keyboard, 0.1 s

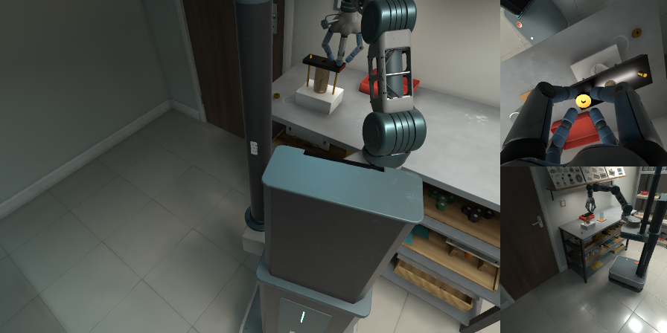R 304 487 996, -1 100 0, 28 0 96, 39, tips 0 -29 158, 28 0 157, 0 29 157, -29 0 157. Base. Camera 1564, -4 73 69, 100 5 0

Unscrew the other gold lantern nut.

> e12
